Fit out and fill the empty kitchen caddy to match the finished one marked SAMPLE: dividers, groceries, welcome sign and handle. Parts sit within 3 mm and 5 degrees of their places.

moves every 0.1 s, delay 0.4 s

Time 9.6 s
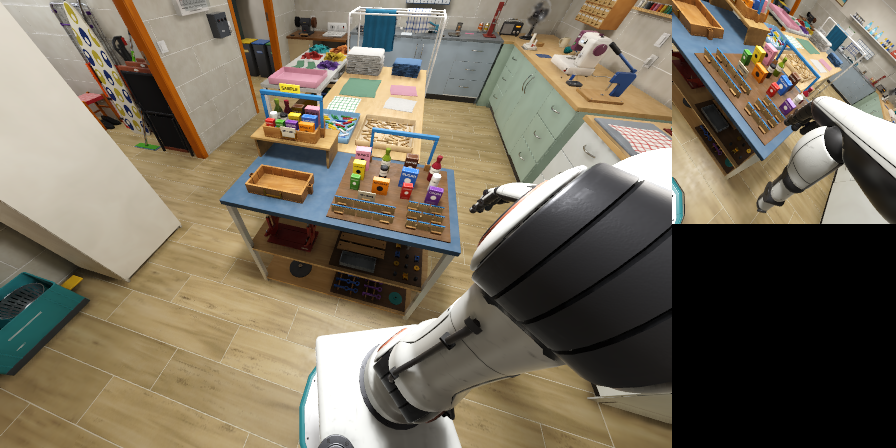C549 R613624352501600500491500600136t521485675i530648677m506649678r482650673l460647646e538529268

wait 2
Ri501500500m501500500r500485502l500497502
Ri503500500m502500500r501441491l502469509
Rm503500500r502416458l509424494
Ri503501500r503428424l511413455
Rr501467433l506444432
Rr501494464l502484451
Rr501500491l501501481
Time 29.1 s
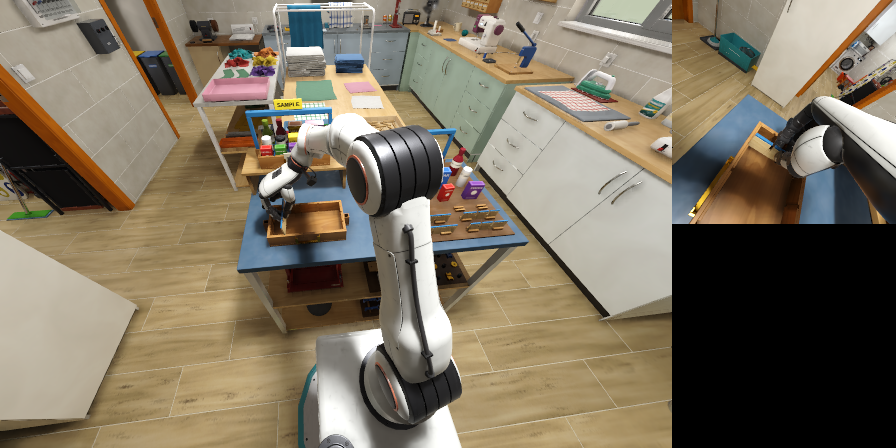C549 R454647390499600497401499488000t521557676i533576678m505576678r486561579l469560572e519543312

hold
hold
R501505498t502539481i494479490
R501511499
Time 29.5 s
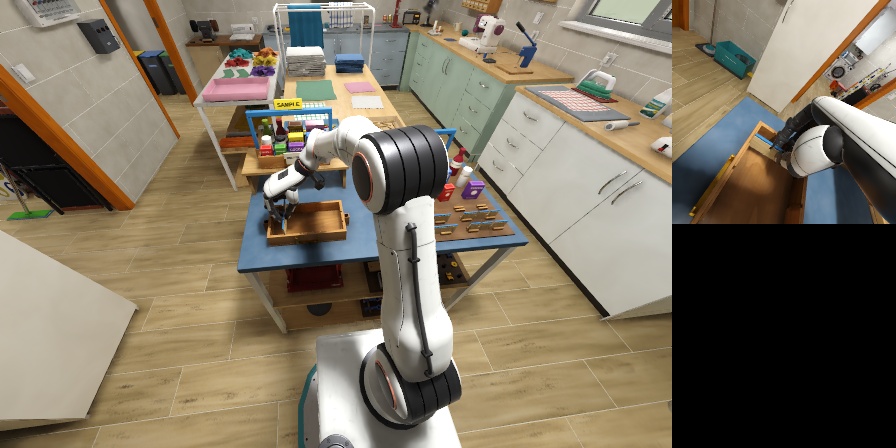C549 R455648390493600496401492488000t520556676i534576677m505576678r486561579l469560572e520544312

R501515499
R501514499
R501513499
R501510499
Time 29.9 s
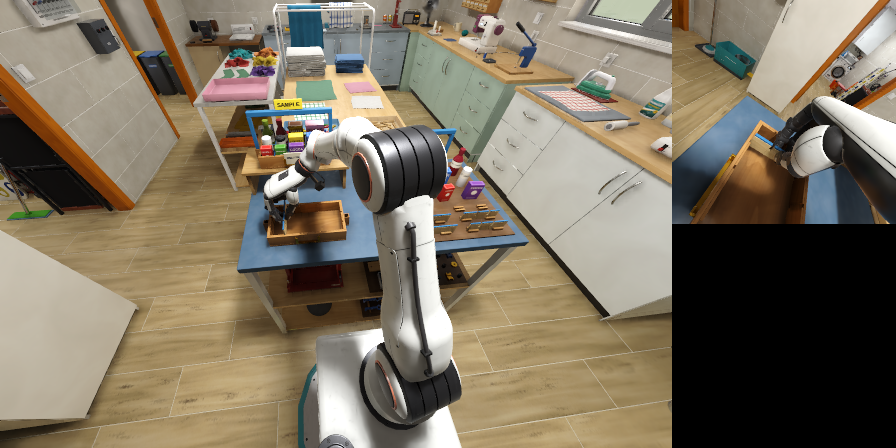C549 R455650390493600496401492488000t520556676i533576677m505576678r486561579l469560572e520544313

R501506499
hold
hold
Rt501530487i497484493m502483490
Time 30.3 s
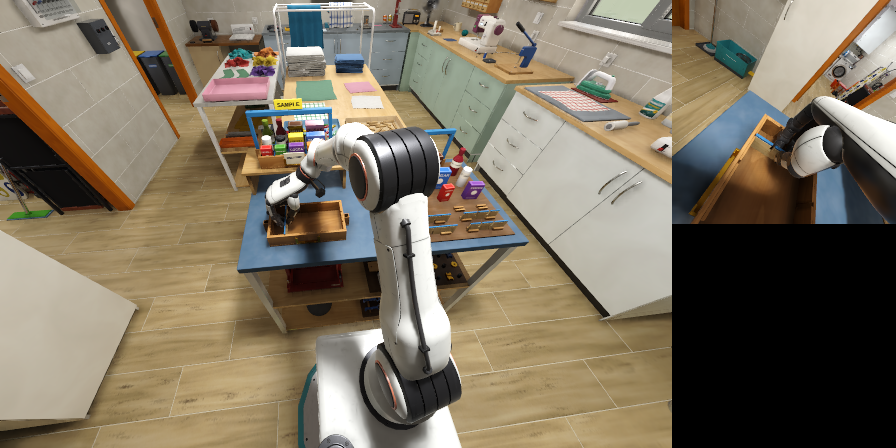C549 R455656390493600496401492488000t519556676i532576677m505576678r486561579l469560572e519546315

Rt500510497i499495498m501495498
Rt500499500i500501500m500501500
Rt500499500i500501500m499501500
R501500499t500499500i500502500m499502500
Rt500498500i500502500m499502500
Rt500495500i500505500m500505500r500499502l500499502
Rt501495500i501504500m502505500
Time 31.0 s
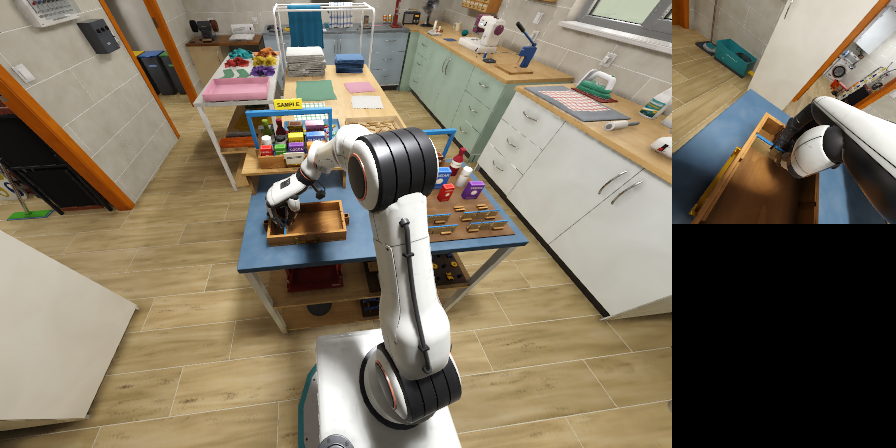C549 R455657390493600496401492488001t520555676i532577678m506577678r486561579l469560572e519546316

Rm503504500r500497508l501497507
Rt501499500r500498505l502496506
Rt501500500m502500500r500496506l501498507
Rm502500500r500497505l501499505
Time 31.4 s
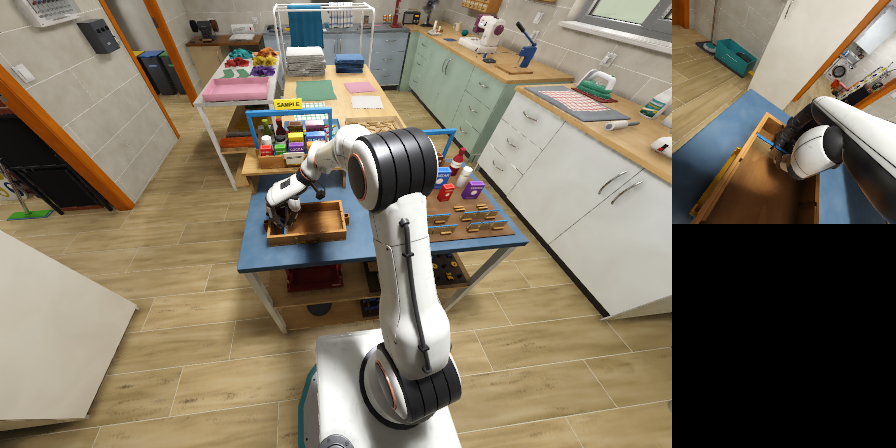C549 R455658390493600496401492488006t519552676i532580678m504580678r486561580l469560572e519546316

R501498499l500501504
R501492499r500500503l500500503
R501485500r500501502
R501481500r500501502
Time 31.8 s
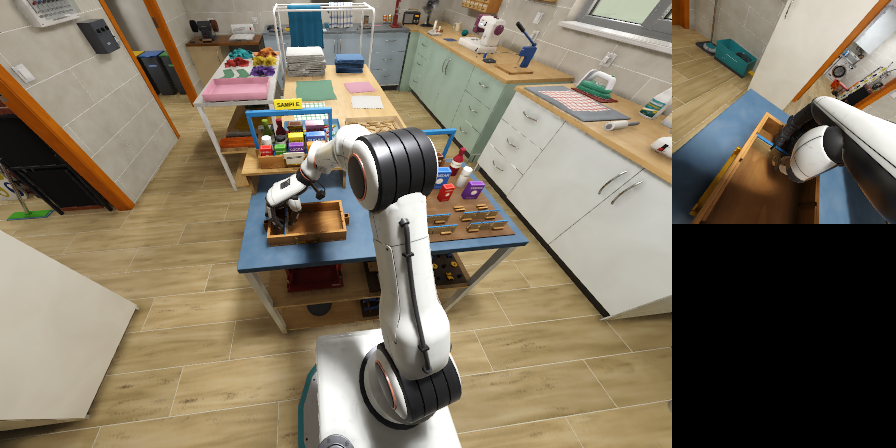C549 R455658390493600496401492488013t520549676i533583678m508583678r486558587l470555579e519546316

R501482499i501500500r500501502l501500501
R501489499
R501496499
hold
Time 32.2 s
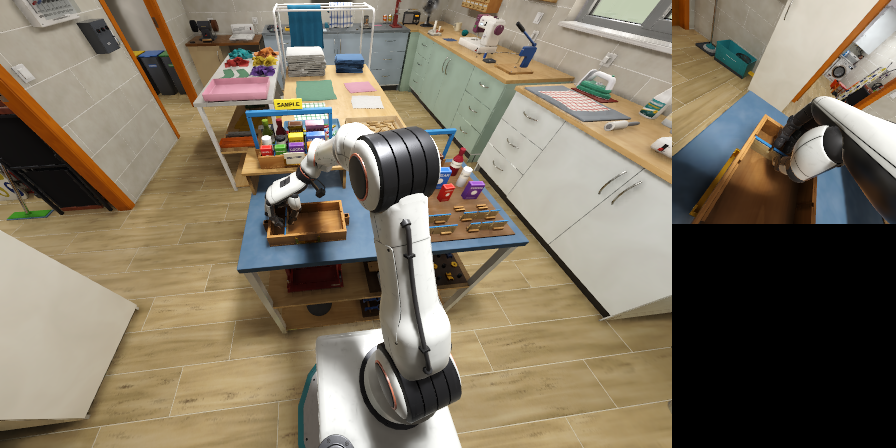C549 R455655390493600496401492488013t521549676i533583678m509583678r486556592l469556584e519545315

hold
R509493500i500501500m500501500
R519487501
R533486501500503501500
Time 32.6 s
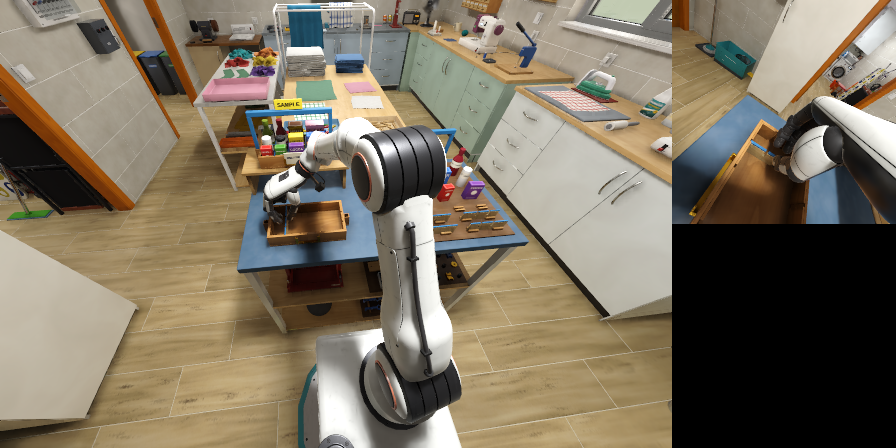C549 R455650390493600496401492488013t521549676i534583678m509583678r486557594l470556585e520544313

R544489502500506500500
R552492503500508500500
R553495503499509499500
R555497502499511499500
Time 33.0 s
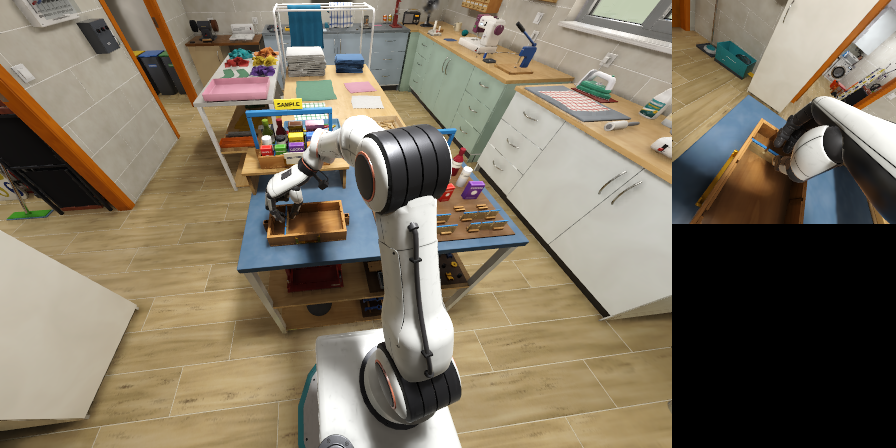C549 R458647390493600497401492488014t521549676i534584678m509584678r486557594l470556585e522543312

R554498502500511499500
R554498502500512498500
R555499503499513498500
R555498503500514498500
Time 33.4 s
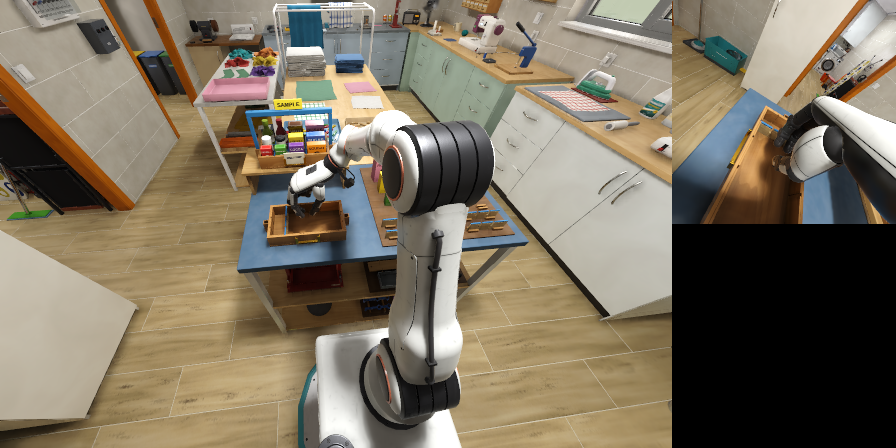C549 R479644391492600498400492499014t521549676i534584678m509584678r486557594l470556585e529539306

R554499503500515498500
R553499503500515498500
R554499503500516498500
R554499503500516498500
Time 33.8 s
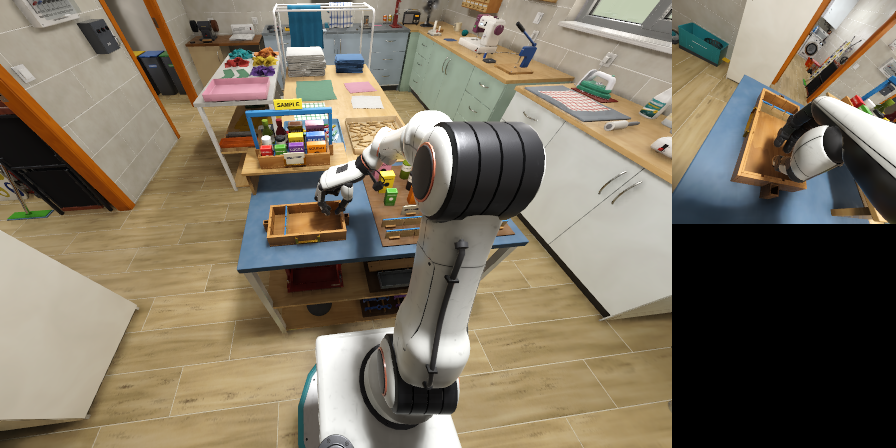C549 R502643392492600499402492518014t521549676i534584678m509584678r486557594l470556585e536536300

R554498503500516498500
R553499503499516498500
R553499503499517498500
R554499503500517497500
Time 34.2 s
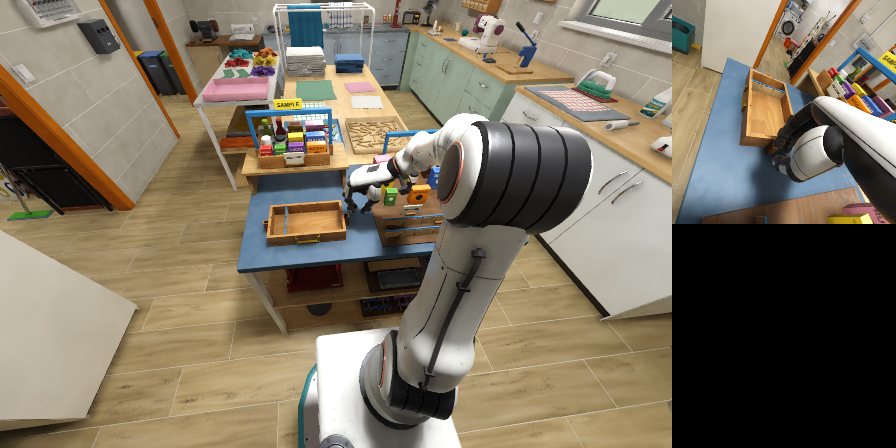C549 R525643393492600501409493540014t521549676i534584678m509584678r486557594l470556585e542534296

R555499503500517497500
R553499503500517498500
R553499504500517498500
R553499504500516498500
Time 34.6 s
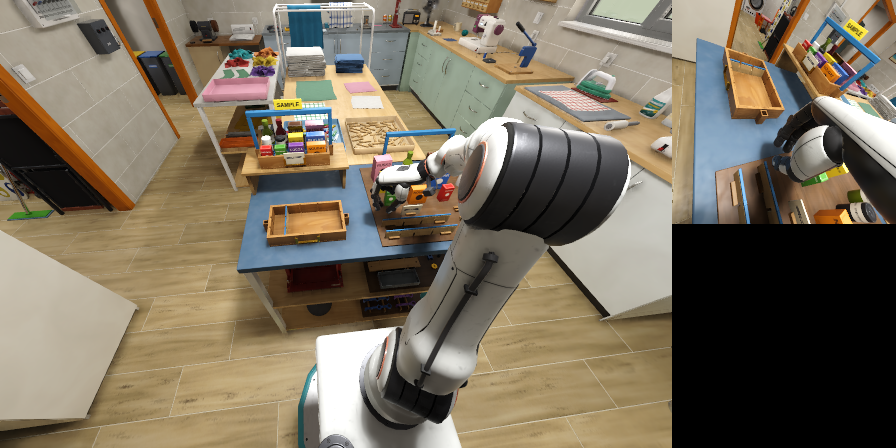C549 R549643395493600501421494561014t521549676i534584678m509584678r486557594l470556585e546534293

R553499504500515498500
R554498504500515498500
R553499503499515498500
R553499503499515498500
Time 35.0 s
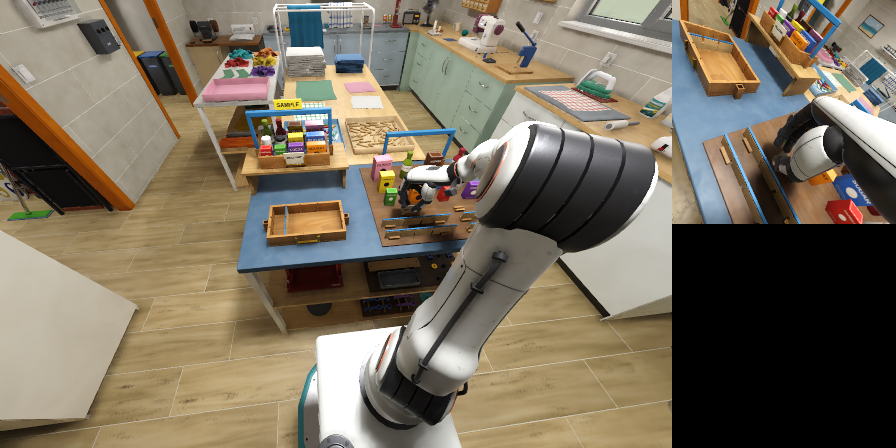C549 R572643396495600502439495579014t521549676i534584678m509584678r486557594l470556585e551535292

R553499504500514498500
R553499504500513498500
R553500504500512498500
R553501504500511498500
